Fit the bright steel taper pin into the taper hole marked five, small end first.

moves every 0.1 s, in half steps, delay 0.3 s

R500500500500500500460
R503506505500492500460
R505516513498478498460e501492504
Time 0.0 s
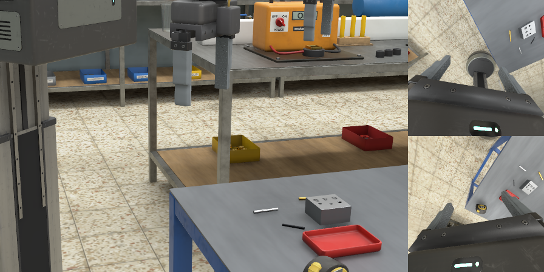C517 R499551460500600500546500589110e440475448 L559546577500600500454500411110e543471635

R511532525499460494460e504502501
R515544532498444491460
R518554541498430489460
R521558546495418487460
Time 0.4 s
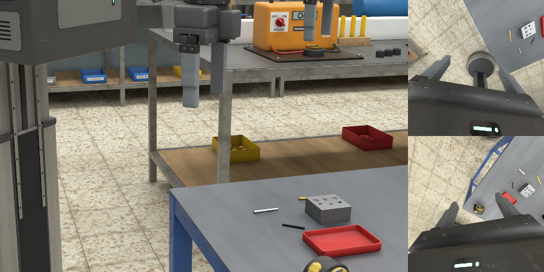C517 R499554461501600500537500593077e440475448 L559546576500600500454500411110e543471635

R520560548495412487500
R518558549493412486500
R518554549491412486500e513524499
R516552547489412483500e512520501
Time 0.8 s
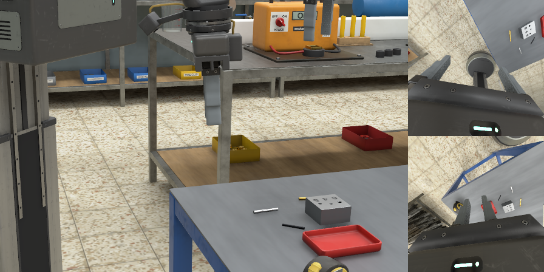C517 R503564469509600500489501599020e442479447 L559546576500600500454500411110e543471635

R514550546487412483500
R512548546485412482500
R513546544484414482500
R513544542484414482500
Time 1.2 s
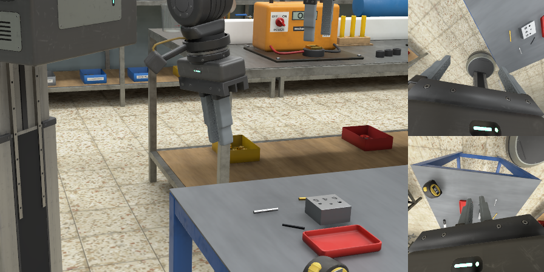C517 R506575478518598501436511576016e445484447 L559546577500600500454500411110e543471635

R514542540482414482500e511530498
R512540539478414479500e510526500
R512538539477416476500e510528500
R512534539477418476500e507534497
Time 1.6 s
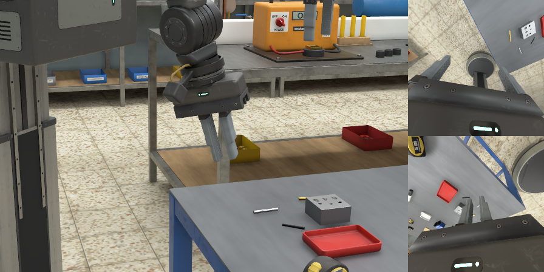C517 R509584487528596504407526526016e448490447 L559546577500600500454500411110e543471635

R512532538475418476500e505532497
R511534535471418475500
R511532533469418473500
R511530533468420470500
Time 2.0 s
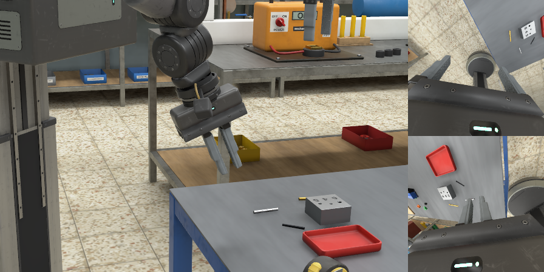C517 R511591495539592509414539468016e450496447 L559546577500600500454500411110e543471635

R510528529466422470500
R508528528464424467500e493540492
R508528526463424465500e488544489
R511528525461426465500e479560485
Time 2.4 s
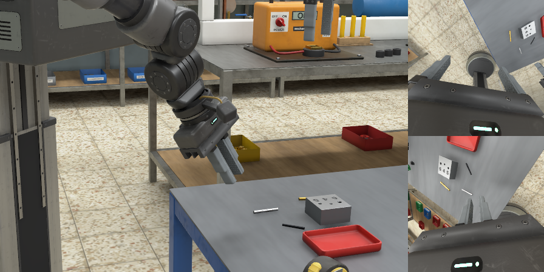C517 R514597501549586514452540422016e450503446 L559546577500600500454500411110e543471635

R510526519463434465500e474562486
R509522514466444468500e474558488
R504516509473458474500e468556487
R505512507480468479500e470550489
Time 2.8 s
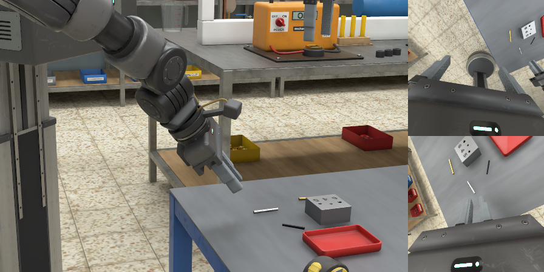C517 R516603506559578520505522403016e448512445 L559546577500600500455500411110e543471635

R501508504487480487500
R502504502
hold
hold
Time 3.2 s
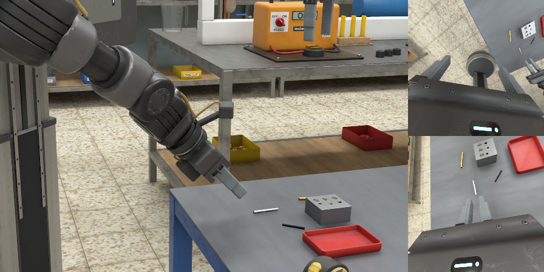C517 R517606508565572525533502406016e443523443 L559546576500600500454500411110e543471635

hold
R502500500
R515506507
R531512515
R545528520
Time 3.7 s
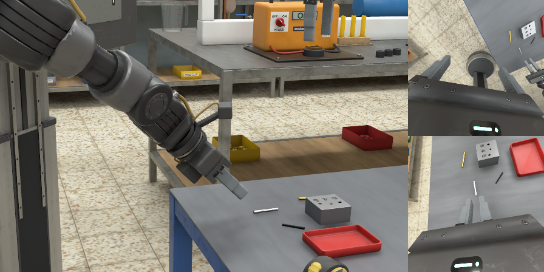C517 R517607508566571525535500406016e442525442 L559546577500600500454500411110e543471635

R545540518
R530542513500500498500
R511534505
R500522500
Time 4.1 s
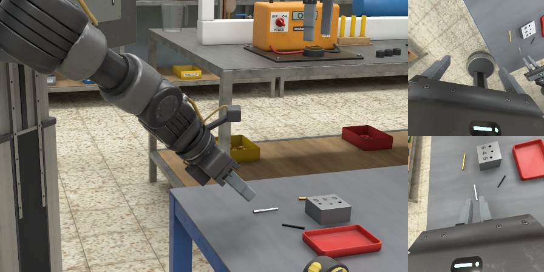C517 R522609511566571525535500407016e447527446 L559546576500600500454500411110e543471635

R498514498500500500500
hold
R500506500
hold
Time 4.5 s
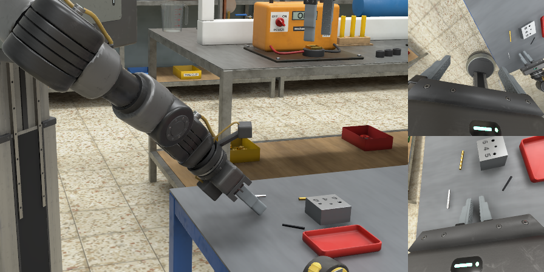C517 R526616512566570525536500407016e450532449 L559546576500600500454500411110e543471635

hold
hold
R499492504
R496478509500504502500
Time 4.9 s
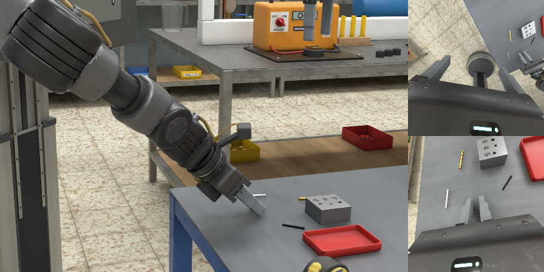C517 R526616512567570525536500407016e450533449 L559546577500600500454500411110e543471635

R492462529500510502500
R484462546500518502500
R480472563500520500500e546494533
R481490569500520500500
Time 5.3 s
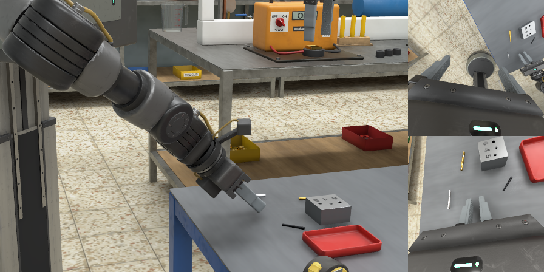C517 R525614513566571524534500406016e450532449 L559546576500600500455500411110e543471635

R486510564500514500500
R491524551500508502500
R495532532
R499528514500502500500
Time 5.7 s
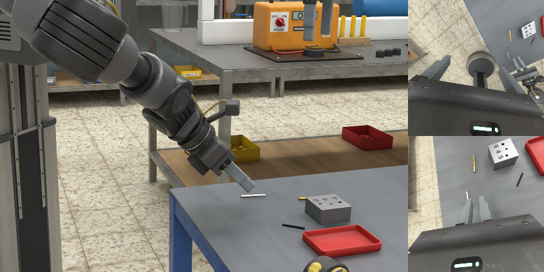C517 R522609525569571516522500402016e457530454 L559546577500600500454500411110e543471635

R500522502
R500514500
R500508500
hold
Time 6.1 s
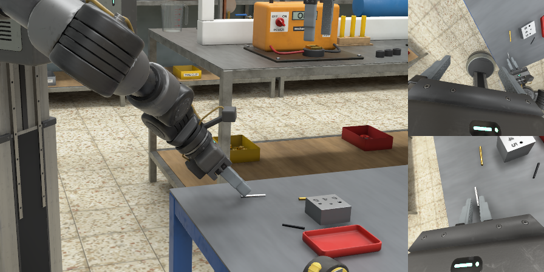C517 R521615531569571514519500402016e462536460 L559546577500600500454500411110e543471635

hold
R500502500500500500484
hold
hold
hold
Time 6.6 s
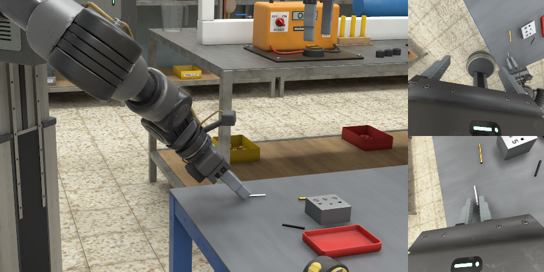C517 R521616531569571514519500402016e461538460 L559546577500600500454500411110e543471635

hold
hold
R502488500506502501500
R502474500513508505500
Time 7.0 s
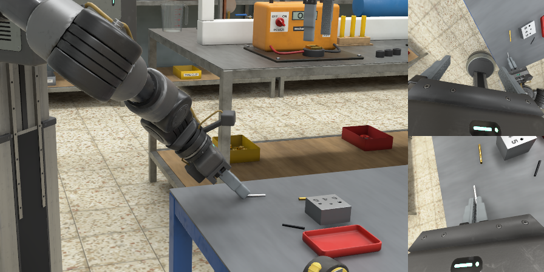C517 R521616530569571513519500402005e461538460 L559546577500600500454500411110e543471635

R504464501533522509500
R506466501550536515500
R508468500561546522500
R513468499564548524500e485484482
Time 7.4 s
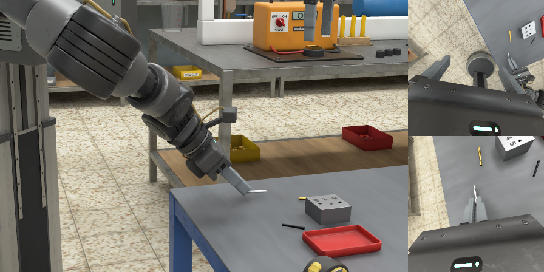C517 R521613531568571515516506401005e461537459 L559546577500600500455500411110e543471635

R517468496565550529500
R523466491565550531500
R526466485562550532500
R529468482561550532500
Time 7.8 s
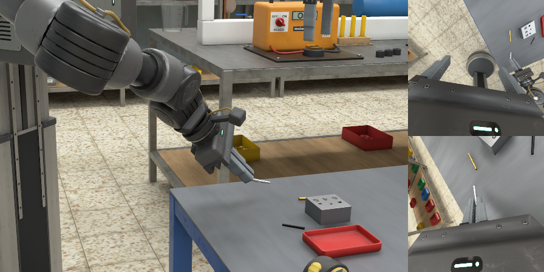C517 R523607531564573525483545412005e458535456 L559546576500600500454500411110e543471635

R532470474560550536500
R538472469559550538500
R540472466556550541500
R546476461556552543500
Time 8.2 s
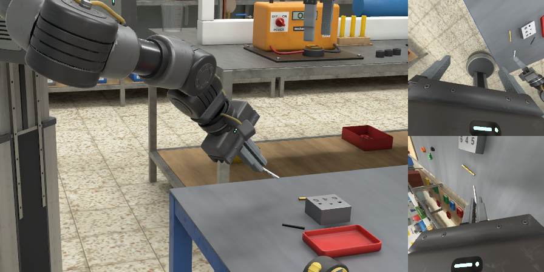C517 R528601528558574535446567449005e455532452 L559546577500600500454500411110e543471635

R548480457554550545500e507492504
R549486454551550546500
R552490450549548546500
R550496450545546545500
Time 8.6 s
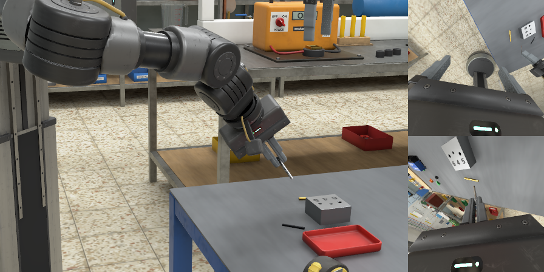C517 R537596521550574545418557498005e454532451 L559546577500600500454500411110e543471635

R545502453538540541500
R540508460533534536500
R529516470523526528500
R518520482514518520500
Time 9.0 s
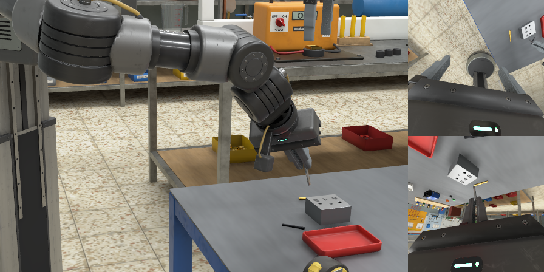C517 R546594511543572554411524539005e457532454 L559546577500600500454500411110e543471635

R508518492
R503514497503504503500
R500508498
R498504500
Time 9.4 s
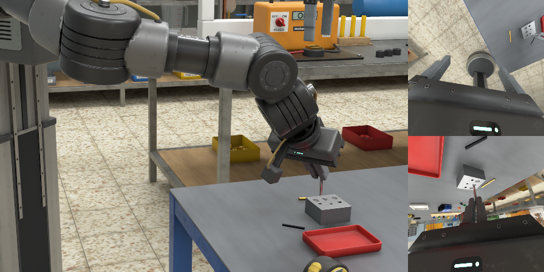C517 R552597506539571558417501555005e463533459 L559546577500600500454500411110e543471635

hold
hold
hold
hold
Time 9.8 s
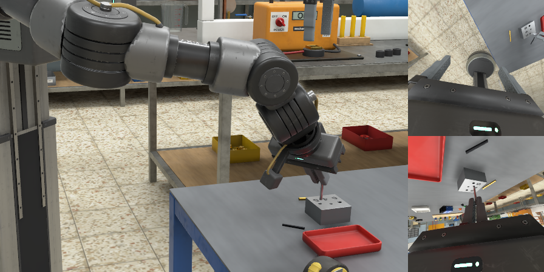C517 R552599505540571558417500556005e463534460 L559546576500600500454500411110e543471635

hold
R500502500
R500506500
R500508500
R500508500
R500508500
R500506500
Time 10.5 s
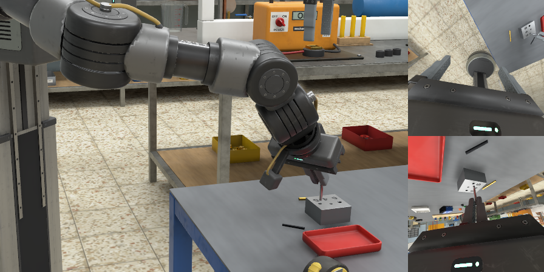C517 R552599505540571558417501556005e463534460 L559546577500600500454500411110e543471635

R500506500
R500508500
hold
hold
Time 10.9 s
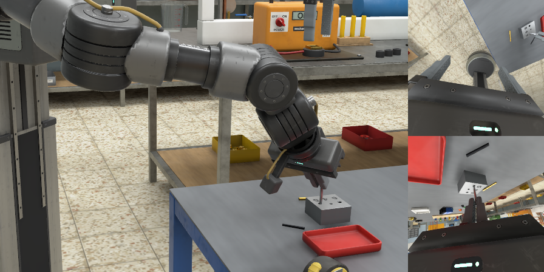C517 R552601505540571558417501556005e463535461 L559546577500600500454500411110e543471635

hold
R500498500500500500500
hold
hold
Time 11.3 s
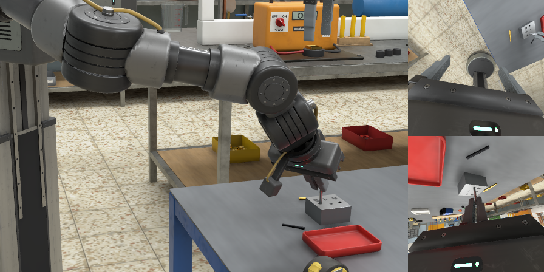C517 R552602505539571558417500556005e463536461 L559546576500600500454500411110e543471635

hold
R500506500
R500512500
R500518500
R500520500
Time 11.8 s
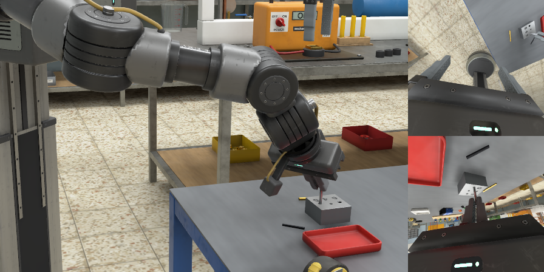C517 R552602505539571558417500556005e463536461 L559546577500600500454500411110e543471635

R500520500
R500522500
R502518500
R502516500
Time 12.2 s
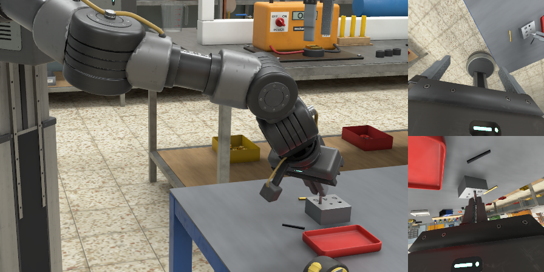C517 R552604505539571559417500556005e464537462 L559546577500600500454500411110e543471635

R502514500
R500514500
R500518500
R500522500
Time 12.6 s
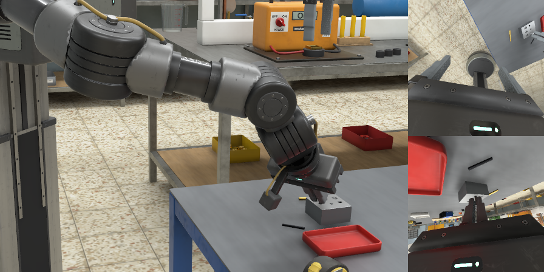C517 R552608505539571559417500556005e464539463 L559546577500600500454500411110e543471635

hold
R500524500
hold
hold
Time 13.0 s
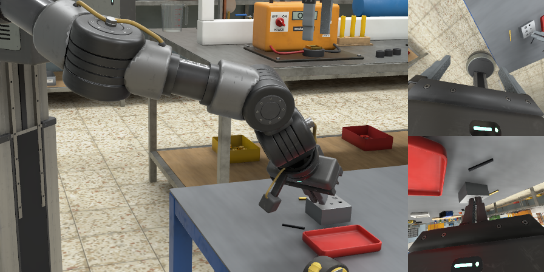C517 R552608505540570559417501556005e464540463 L559546577500600500454500411110e543471635

R500514500
R500504500
R500500500
R500496500
hold
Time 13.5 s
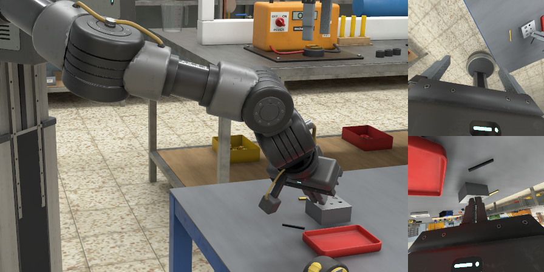C517 R552608505541569560417501556005e464540463 L559546577500600500454500411110e543471635

hold
R502496500500500500519
hold
hold
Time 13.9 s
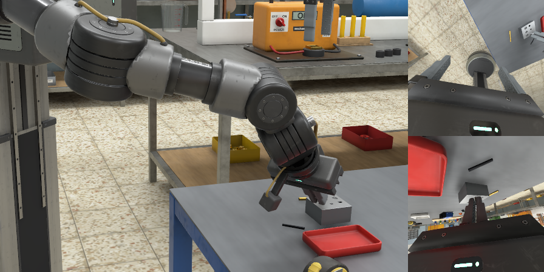C517 R552608505539571558417500556005e464539463 L559546576500600500455500411110e543471635

hold
R498498500
R497486497
R493468492
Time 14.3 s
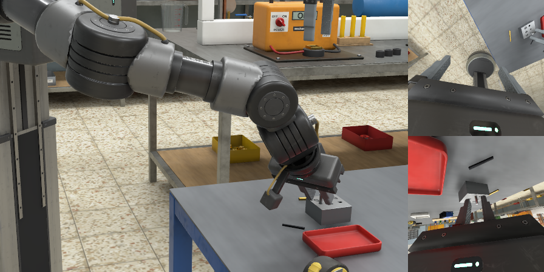C517 R552607505539571558417500556024e464539463 L559546577500600500454500411110e543471635

R489446485
R486430480e481456465
R484422478
R484424478
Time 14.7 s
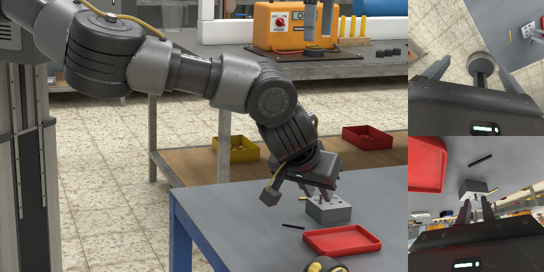C517 R552605505539571558417500556024e463537462 L559546576500600500454500411110e543471635

R488436481
R489454485
R493474492
hold
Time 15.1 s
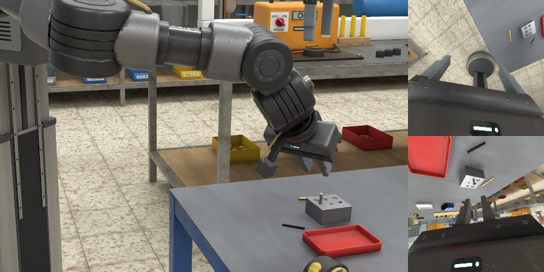C517 R549591501540571558417500556024e460529455 L559546577500600500454500411110e543471635

hold
hold
hold
hold
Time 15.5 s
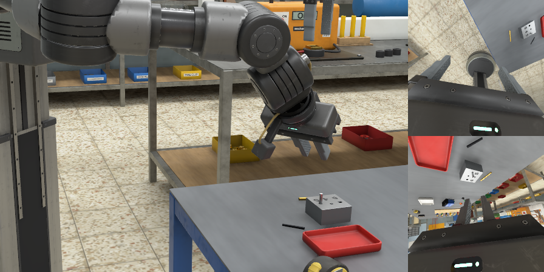C517 R547584499539571558417500556024e458526453 L559546577500600500454500411110e543471635

hold
hold
hold
hold
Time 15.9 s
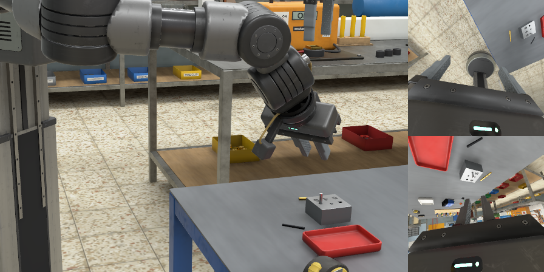C517 R547584499539571558417500556024e458526453 L559546577500600500454500411110e543471635

hold
hold
hold
hold
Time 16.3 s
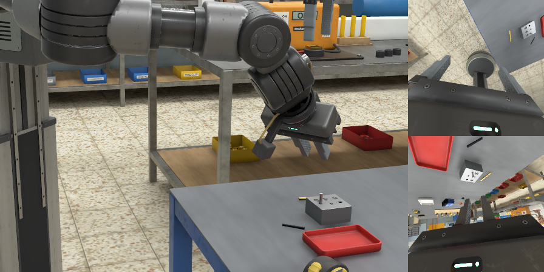C517 R547584499539571558417500556024e458526453 L559546577500600500454500411110e543471635

done
